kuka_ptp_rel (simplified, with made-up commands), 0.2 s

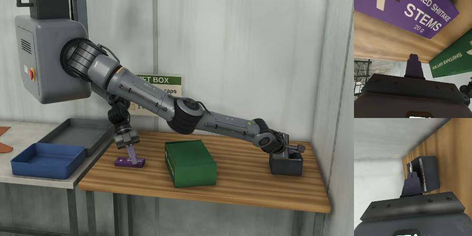R joints 52 41 -54 40 -23 15 -55, 764 -435 118, 83 31 -47, -33 -42 -85, 0. L joints 45 29 -90 116 -39 -33 32, 266 -83 51, 4 -61 -79, 92 -28 26, 0. Torso joints 516. Base. Camera -416 -1484 766, 50 80 -32, 85 -53 1

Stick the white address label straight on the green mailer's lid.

R: PTP_REL {A1 -0.05, A2 3.57, A3 1.47, A4 6.89, A5 -2.08, A6 -3.49, A7 2.14}
R: GRIP(0.1)
L: PTP_REL {A1 -0.05, A2 -0.06, A3 -0.03, A4 0.00, A5 0.04, A6 -0.05, A7 0.00}
